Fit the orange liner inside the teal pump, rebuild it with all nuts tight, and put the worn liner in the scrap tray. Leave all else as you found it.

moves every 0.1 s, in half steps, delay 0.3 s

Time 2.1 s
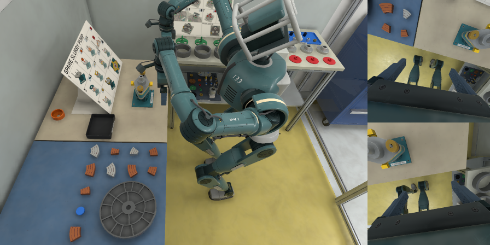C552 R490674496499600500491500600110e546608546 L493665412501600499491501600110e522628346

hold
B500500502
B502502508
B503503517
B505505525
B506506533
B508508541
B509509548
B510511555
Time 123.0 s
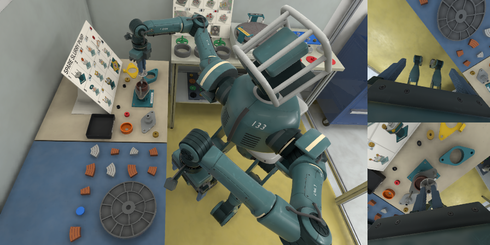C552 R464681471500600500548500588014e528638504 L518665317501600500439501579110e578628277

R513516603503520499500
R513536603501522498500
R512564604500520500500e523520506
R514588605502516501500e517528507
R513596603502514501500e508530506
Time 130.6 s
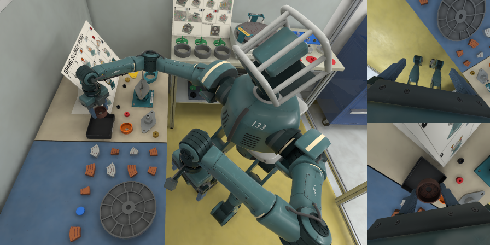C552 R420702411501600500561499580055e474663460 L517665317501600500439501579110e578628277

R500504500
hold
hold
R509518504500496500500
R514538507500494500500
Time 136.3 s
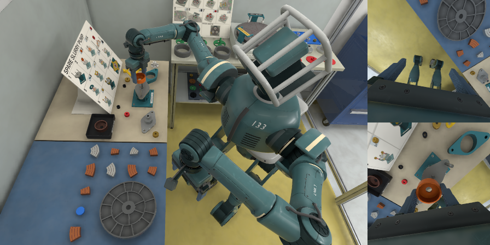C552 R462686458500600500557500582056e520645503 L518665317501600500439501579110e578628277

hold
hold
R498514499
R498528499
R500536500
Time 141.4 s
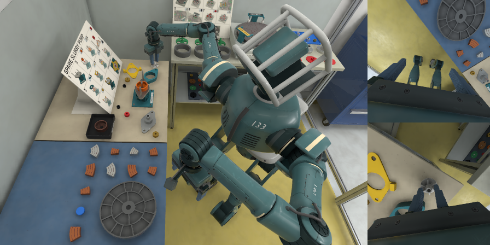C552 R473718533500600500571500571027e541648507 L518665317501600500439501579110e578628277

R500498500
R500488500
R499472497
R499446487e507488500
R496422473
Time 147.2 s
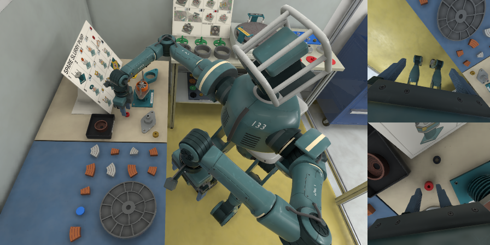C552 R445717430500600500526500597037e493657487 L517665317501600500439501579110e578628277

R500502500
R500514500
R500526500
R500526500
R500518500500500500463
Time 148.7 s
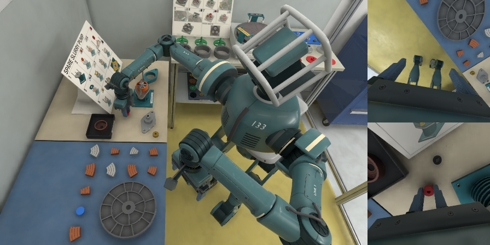C552 R446718430500600500526500597024e493657487 L518665317501600500439501579110e578628277

R549400593501466498500e582448550
R554424599501460498500e596454550
R552466592501464498500
R543500577501470498500
R527522549501482498500
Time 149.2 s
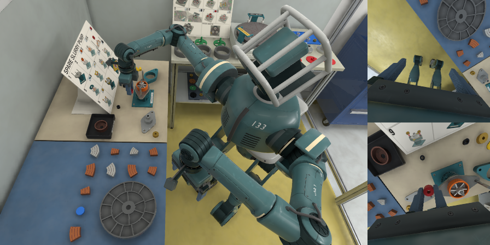C552 R453690444499600500508500600024e506646496 L518665317501600500439501579110e578628277

R512528522500492500500
R503518507
hold
hold
hold
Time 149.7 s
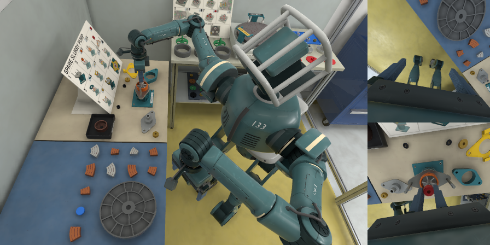C552 R463689461500600500486500599024e524639503 L518665317501600500439501579110e578628277

R498512499500472500500
R498522499500448500500
R498522499500462500500
R500514500500488500500
hold
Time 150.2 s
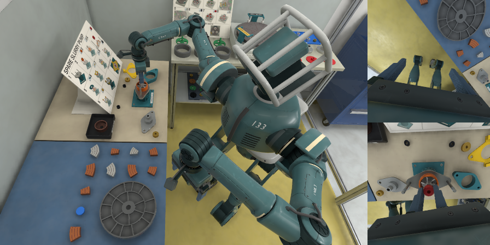C552 R463691461500600500472500596024e525639503 L518665317501600500439501579110e578628277

hold
hold
R498504499500550500500
R498504499500598500500e498498499
R500504500500618500500
R500504500500622500500
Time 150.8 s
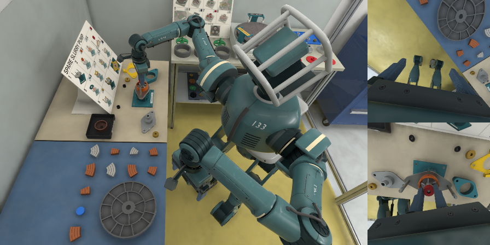C552 R463693461500600500461500592024e525639503 L518665317501600500439501579110e578628277

R500504500500622500500
R500504500500620500500e499490497
R500504500500620500500
R500504500500622500500
R500504500501622498500
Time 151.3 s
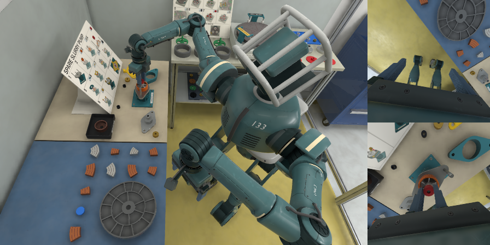C552 R463693461500600500558500582024e525636502 L518665317501600500439501579110e578628277

R500504500501620498500e501486496
R500504500502622501500
R500504500501620498500
R500504500501620498500e499488497
R500504500502620501500
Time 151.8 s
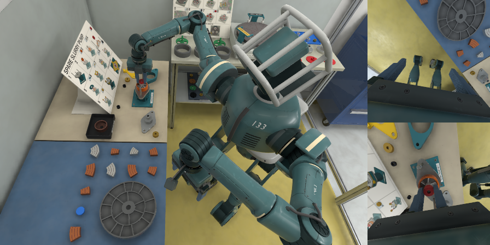C552 R463693461500600500599500485024e525633501 L518665317501600500439501579110e578628277

R500504500500622500500
R500504500501622498500
R500504500501622498500
R500504500501620498500e500480493
R500506500503620499500
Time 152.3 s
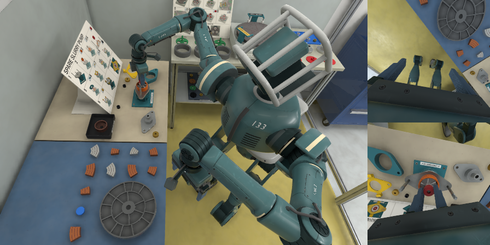C552 R463693461500600500531500405024e526628500 L518665317501600500439501579110e578628277

R500506500503620499500
R502506501501620498500
R502506501501622498500
R502506501501620498500e498476484
R502506501501620498500
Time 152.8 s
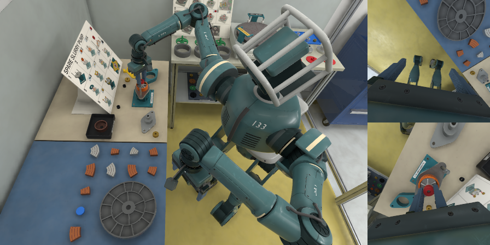C552 R462693461499600500429499430024e526622497 L518665317501600500439501579110e578628277

R502506501501620498500
R502506501501612498500
R502506501501572498500
hold
hold
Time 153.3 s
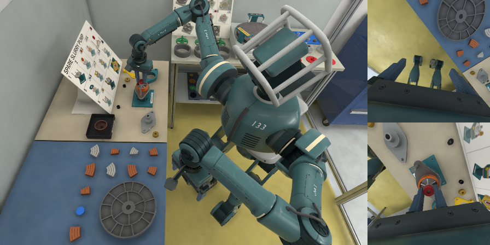C552 R462693461499600500406499533024e526614492 L518665317501600500439501579110e578628277

hold
R500504500499502497510
R500502500499494497500
R500500500500452500500
R500498500500408500500e500532522
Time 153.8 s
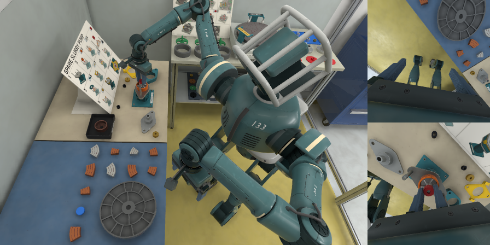C552 R462693461499600500420499560024e526611490 L518665317501600500439501579110e578628277

R498500499500388500500
R497500501500384500500
R500500500500384500500
R501500498500386500500
R500500500500386500500e499532516
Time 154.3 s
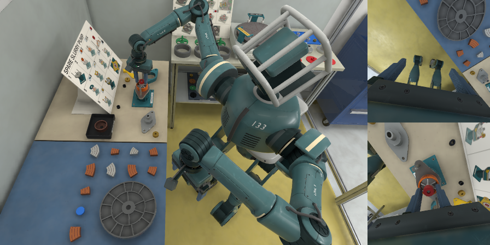C552 R462693461500600500400500508034e525616494 L518665317501600500439501579110e578628277

R500500500498384499500
R500500500498384499500
R500500500500382500500
R498500499499382502500
R500500500497386501500
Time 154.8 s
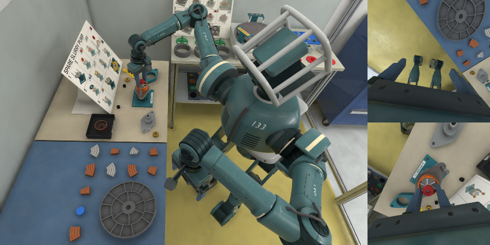C552 R462693461500600500446500416034e525624498 L518665317501600500439501579110e578628277

R500500500500386500500e499524509
R500500500500384500500
R498500499500384500500
R500500500500384500500
R500500500498384499500
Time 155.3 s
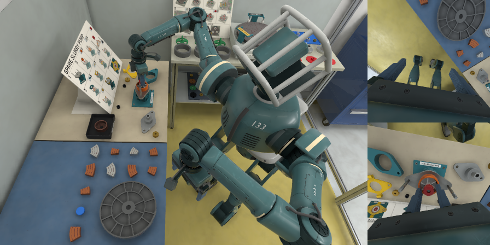C552 R462693461500600500550500413034e525630500 L518665317501600500439501579110e578628277

R500500500498382499500e497520505
R500500500500384500500
R500500500500384500500
R500500500500384500500
R500500500500392500465
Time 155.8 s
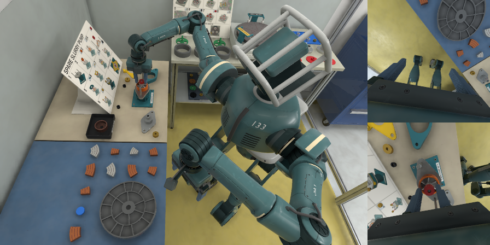C552 R462693460500600500600500504034e525634501 L518665317501600500439501579110e578628277

R500502500500430500500
hold
hold
R497500498500508500500e499506502
R497500498500550500500e497504501
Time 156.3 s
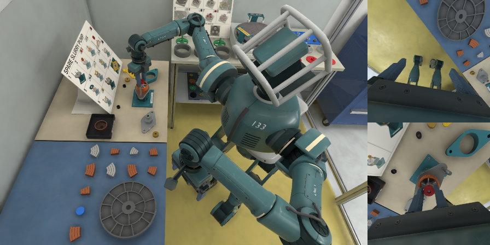C552 R463693461500600500556500583025e525636502 L518665317501600500439501579110e578628277

R497500498500596500500
R497500498500618500500
R497500498502622501500
R497502498502622501500
R497502498500622500500e499490497
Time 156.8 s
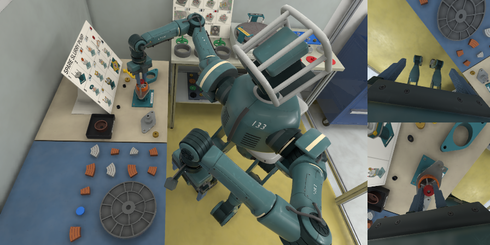C552 R463693461500600500580500560024e524636502 L518665317501600500439501579110e578628277

R497502498499622502500
R497502498501624503500
R497502498502624501500
R497502498502622501500
R497502498502622501500e501486496
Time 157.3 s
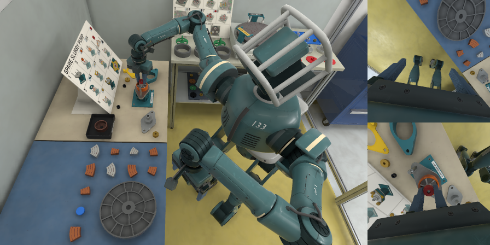C552 R463693461501600500589500454024e525632501 L518665317501600500439501579110e578628277

R497502498502624501500
R497502498502624501500
R497502498502622501500
R498502499502622501500
R498502499502622501500e499476487
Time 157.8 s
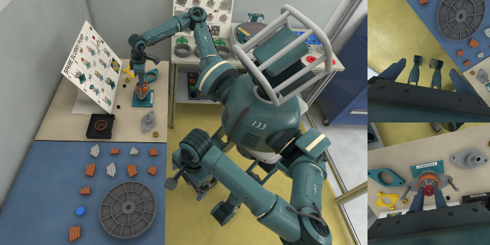C552 R463693461501600500496500400024e525627499 L518665317501600500439501579110e578628277

R498502499503622499500
R498502499503622499500
R498502499501622498500
R498502499501620498500e498470482
R500502500501622498500
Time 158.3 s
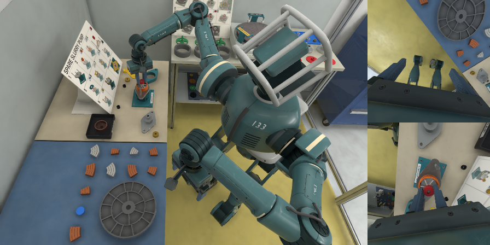C552 R462693461500600500408500460024e526620496 L518665317501600500439501579110e578628277

R500502500501612498500
R500502500501572498500
hold
R500502500500504500500
hold
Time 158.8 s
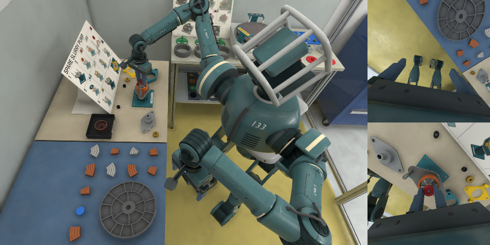C552 R462693460500600500424500565024e525611490 L518665317501600500439501579110e578628277

hold
R500502500500498500510
hold
hold
hold
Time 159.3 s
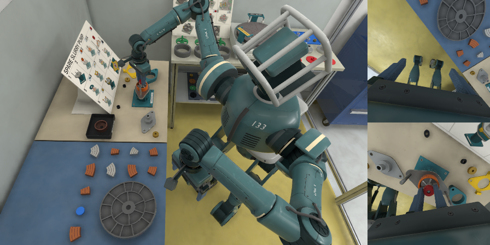C552 R462693460500600500432500573024e525610489 L518665317501600500439501579110e578628277

R500500500500492500500
R498500499500450500500e501522517
R498500499500406500500
R500500500498384499500
R500500500498380499500
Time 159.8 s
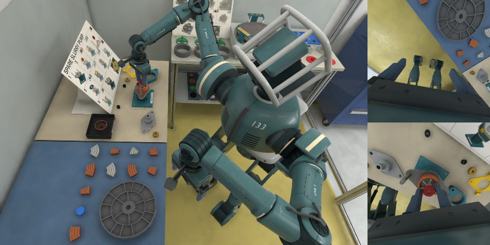C552 R462694460500600500430500571034e525610490 L518665317501600500439501579110e578628277

R500500500499380502500
R500500500499380502500e502534518
R500500500500382500500
R500500500500382500500
R500500500500380500500
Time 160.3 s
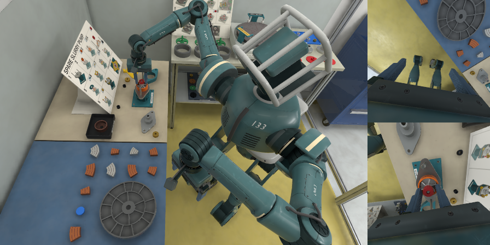C552 R462694460500600500403500477034e525619495 L518665317501600500439501579110e578628277

R500500500500380500500
R498500499500380500500e498526511
R500500500498380499500
R500500500498380499500
R500500500500380500500
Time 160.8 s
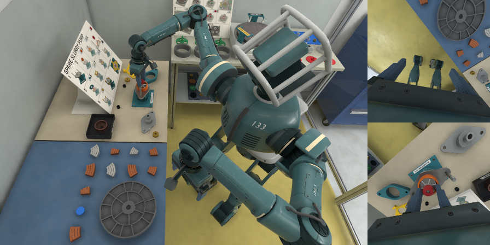C552 R462694460500600500477500403034e525626499 L518665317501600500439501579110e578628277

R500500500500380500500e497524508
R500500500500380500500
R498500499498380499500
R500500500500380500500
R499500502500380500500
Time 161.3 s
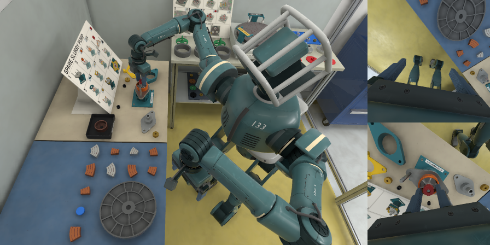C552 R462694460500600500578500438034e525632501 L518665317501600500439501579110e578628277

R500500500498382499500
R500500500498380499500e498518503
R500500500500388500465
R500500500500428500500
hold
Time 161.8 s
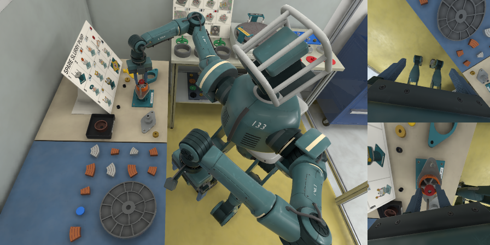C552 R462694460500600500590500544034e524635502 L518665317501600500439501579110e578628277

hold
R497500498500508500500
R497500498500550500500
R497500498500596500500
R498500496502618501500e498494499
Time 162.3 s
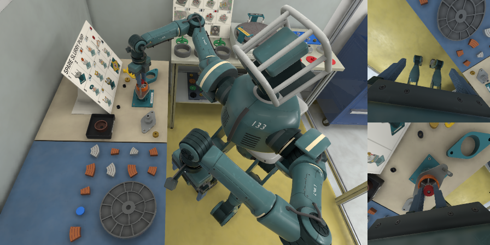C552 R463694461500600500555500584024e524637502 L518665317501600500439501579110e578628277

R498500496502622501500
R498500496500622500500
R498500496500622500500
R497500498502622501500
R497500498502624501500
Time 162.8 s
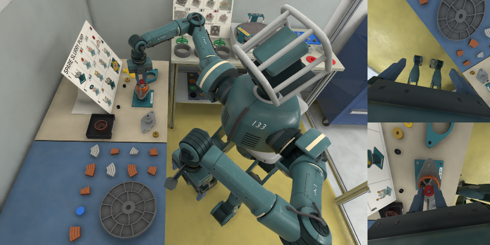C552 R463694461500600500598500519024e524635502 L518665318501600500439501579110e578628277

R497500498501624503500e501488496
R497500498501622503500
R497500498501622503500
R497500498502622501500
R497502498502624501500
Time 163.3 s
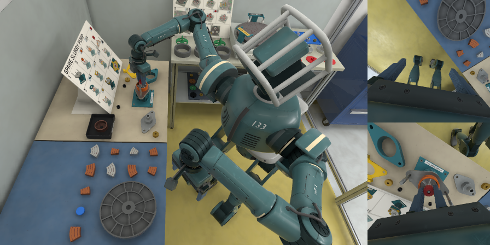C552 R463694461501600500559500419024e525631501 L518665317501600500439501579110e578628277

R497502498502622501500
R497502498502622501500e499480490
R497502498502624501500
R498502499503624499500
R498502499503624499500
